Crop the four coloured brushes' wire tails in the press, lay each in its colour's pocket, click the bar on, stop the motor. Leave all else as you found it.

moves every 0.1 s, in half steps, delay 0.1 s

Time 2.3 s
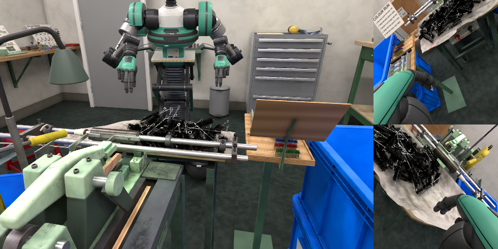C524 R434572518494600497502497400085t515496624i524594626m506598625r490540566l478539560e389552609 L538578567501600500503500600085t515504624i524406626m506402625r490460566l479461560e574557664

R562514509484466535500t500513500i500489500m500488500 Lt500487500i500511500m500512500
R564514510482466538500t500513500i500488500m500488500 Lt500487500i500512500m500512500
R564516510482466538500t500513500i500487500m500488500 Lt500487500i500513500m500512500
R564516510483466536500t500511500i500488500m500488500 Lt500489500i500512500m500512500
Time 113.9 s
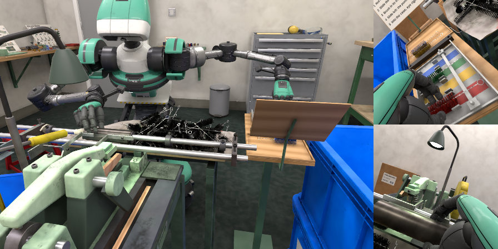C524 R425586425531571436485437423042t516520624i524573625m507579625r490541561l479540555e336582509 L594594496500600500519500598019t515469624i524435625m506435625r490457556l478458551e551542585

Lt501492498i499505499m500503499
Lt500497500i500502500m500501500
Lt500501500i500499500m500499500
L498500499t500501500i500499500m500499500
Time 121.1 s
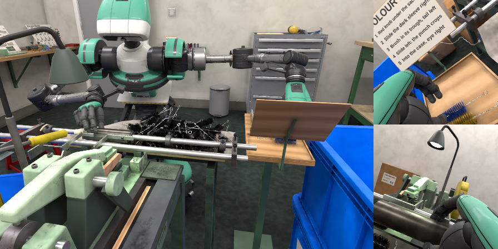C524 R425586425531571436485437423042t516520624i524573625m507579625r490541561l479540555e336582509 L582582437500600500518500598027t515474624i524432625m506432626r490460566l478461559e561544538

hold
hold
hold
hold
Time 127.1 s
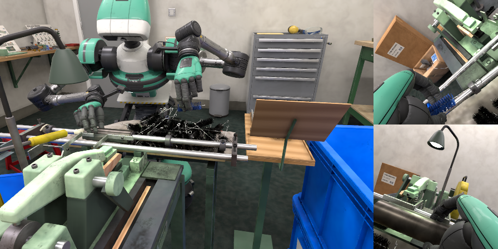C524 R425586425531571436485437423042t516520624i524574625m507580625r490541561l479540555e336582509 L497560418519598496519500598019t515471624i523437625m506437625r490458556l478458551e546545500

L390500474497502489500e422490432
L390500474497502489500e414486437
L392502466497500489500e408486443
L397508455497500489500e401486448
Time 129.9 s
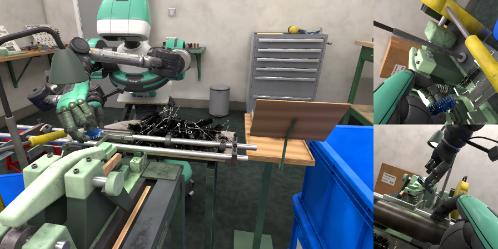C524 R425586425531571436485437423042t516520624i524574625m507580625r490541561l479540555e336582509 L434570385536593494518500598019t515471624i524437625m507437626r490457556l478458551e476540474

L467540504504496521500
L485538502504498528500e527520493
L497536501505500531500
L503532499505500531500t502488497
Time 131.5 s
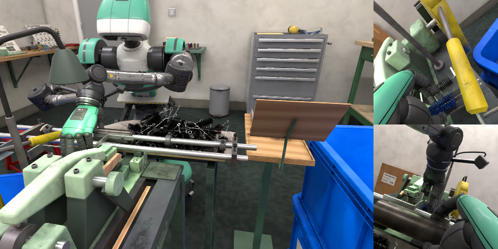C524 R425586425531571436485437423042t516520624i524574625m507580625r490541561l479540555e336582509 L428586386500600499515501599019t516471624i524437626m507437625r490457556l478458551e488551473

hold
hold
hold
hold
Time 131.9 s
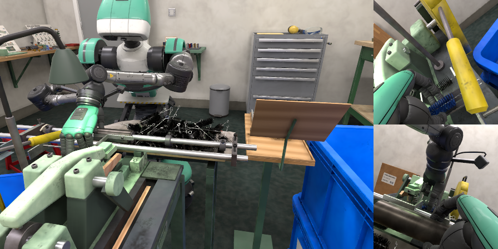C524 R425586425531571436485437423042t516520624i524574625m507580625r490541561l479540555e336582509 L428586386500600499515501599019t516471624i524437626m507437626r490457556l478458551e488551473

hold
hold
hold
hold
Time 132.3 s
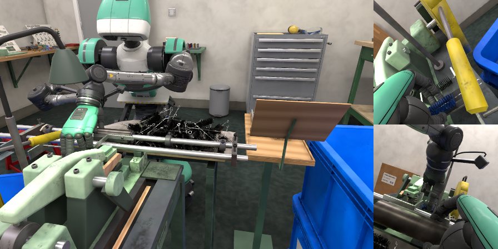C524 R425586425531571436485437423042t516520624i524574625m507580625r490541561l479540555e336582509 L428586386500600499515501599019t516471624i524437626m507437626r490457556l478458551e488551473

Lt500493498i499504499m500503499
Lt500499500i500501500m500501500
Lt500501500i500499500m500499500
Lt500501500i500498500m500498500
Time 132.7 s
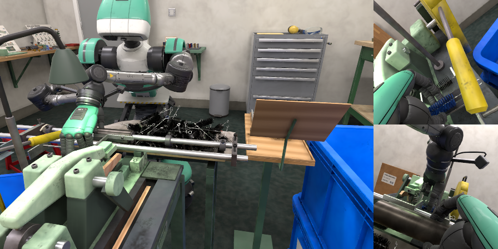C524 R425586425531571436485437423042t516520624i524574625m507580625r490541561l479540555e336582509 L428586386500600499515501599020t516472624i524437626m507437626r490457556l478458551e488551473

Lt500501500i500497500m500497500
Lt500502500i500497500m500496500
Lt500504500i500495500m500495501
L499500497t500503500i500497500m500494501
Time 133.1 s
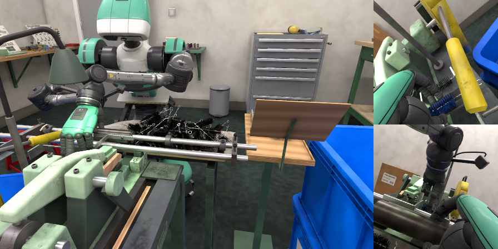C524 R425586425531571436485437423042t516520624i524574625m507580625r490541561l479540555e336582509 L428586386500600499515501599025t516474625i524434626m506435625r490457556l478458551e488551473

Lt500501500m500494501
Lm500494501
Lt500499500m500499500r500501502l500501501
Lr500502506l500502505
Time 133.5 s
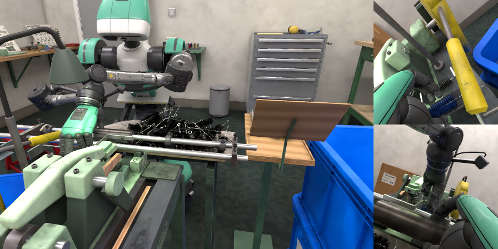C524 R425586425531571436485437423042t516520624i524574625m507579625r490541561l479540555e336582509 L428586386500600499515501599031t516476625i524431626m506430626r490457556l478458551e488551473

L502496501m500502500r500501504l500502504
L503486502503502499500t499499500r500501507l501501506
L506472506
L508458510501504498500r500501505l501500504
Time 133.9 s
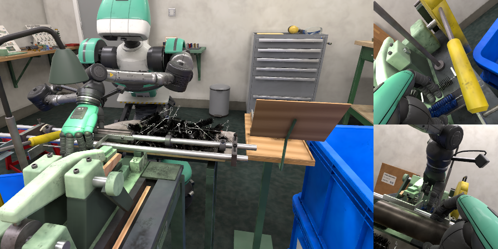C524 R425586425531571436485437423042t516520624i524574625m507579625r490541561l479540555e336582509 L428584386500600500516500599030t516476625i524431626m506431626r490459561l478460555e488551473

R502506497 L510454511500506500500r500500502l500500502
R516506493 L507460509
R527506490 L505474503502502501500r500500501
R528506491 L502488501
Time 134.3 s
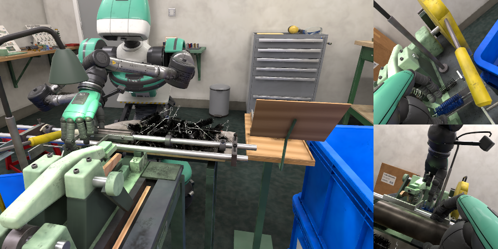C524 R427586425531571436485438423042t515520624i524573625m507579625r490541561l479540555e339583507 L430575389500600500519500598029t515475625i524431626m506431626r490460565l478461559e491547473

R521506492
R516506493
R516506493
R516506493
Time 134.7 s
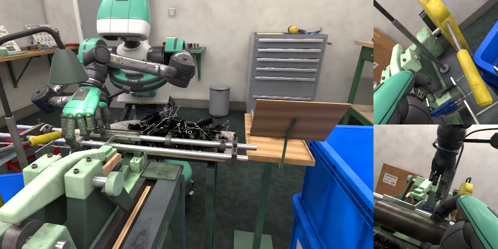C524 R431586424531571436485438423042t515520624i524573625m507579624r490541561l479540555e342583505 L430574389500600500519500598029t515475625i524431626m506431626r490460566l478461559e491547473

R517506494 L501502498
R516506493
R513506494
hold
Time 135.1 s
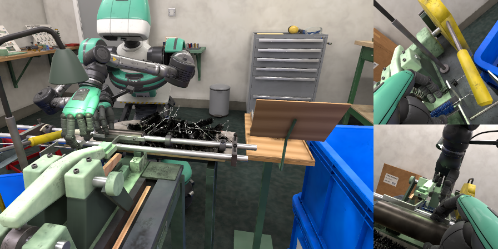C524 R434586423531571436485438423042t515520624i524573625m507579624r490541561l479540555e345584504 L430574389500600501519500598029t515475625i524431626m506431626r490460566l478461559e491547473

hold
R502506497
hold
hold
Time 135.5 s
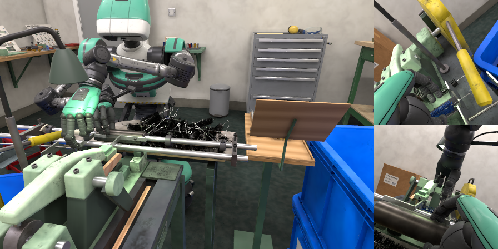C524 R435585423531571436484438423042t515519624i523573625m506579624r490541561l479540555e346584503 L430574389500600501519499598029t515475625i524431626m506431626r490460566l478461559e491547473

hold
hold
R497506498e494492499
R486506501
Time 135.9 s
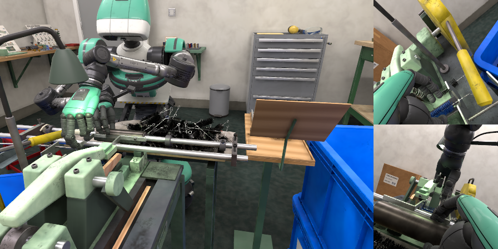C524 R435585423531571436484438423042t515519624i523573625m506579624r490541561l479540555e346584503 L430574389500600501519499598029t515475625i524431626m506431626r490460566l478461559e491547473

R471506501
R460506504
R457506505
R462506505
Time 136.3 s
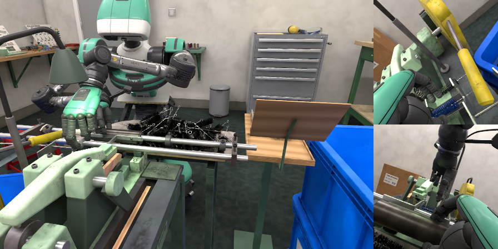C524 R430586424531571436485438423042t516520624i524573625m507579625r490541561l479540555e340583507 L430574389500600501519499598029t515475625i524431626m506431626r490460566l478461559e491547473

R470506503
R481506500
hold
hold
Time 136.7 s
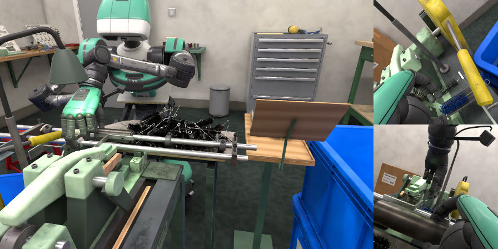C524 R425586425531571436485437423042t516520624i524573625m507579625r490541561l479540555e336582509 L430574389500600501519499598029t515475625i524431626m506431626r490460566l478461559e491547473

hold
hold
hold
hold
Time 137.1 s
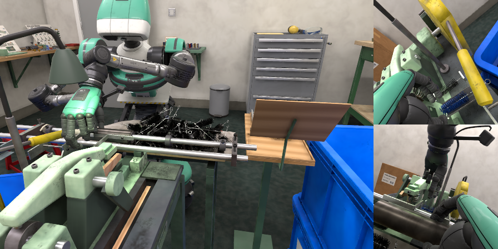C524 R425586425531571436485437423042t516520624i524573625m507579625r490541561l479540555e336582509 L430574389500600501519499598029t515475625i524431626m506431626r490460566l478461559e491547473

hold
hold
hold
hold
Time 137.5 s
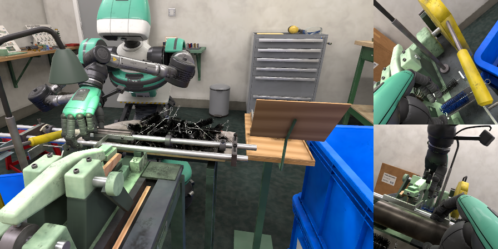C524 R425586425531571436485437423042t516520624i524573625m507579625r490541561l479540555e336582509 L430574389500600501519499598029t515475625i524431626m506431626r490460566l478461559e491547473

hold
hold
hold
hold
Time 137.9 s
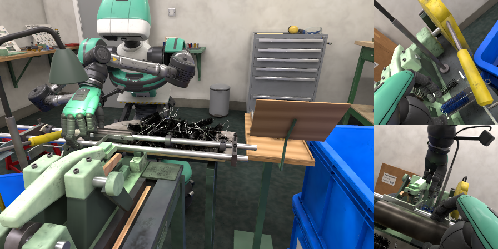C524 R425586425531571436485437423042t516520624i524573625m507579625r490541561l479540555e336582509 L430574389500600501519499598029t515475625i524431626m506431626r490460566l478461559e491547473

hold
hold
hold
hold
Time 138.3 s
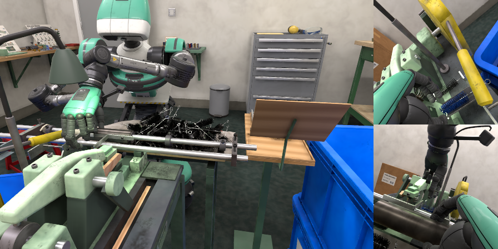C524 R425586425531571436485437423042t516520624i524573625m507579625r490541561l479540555e336582509 L430574389500600501519499598029t515475625i524431626m506431626r490460566l478461559e491547473

hold
hold
hold
hold
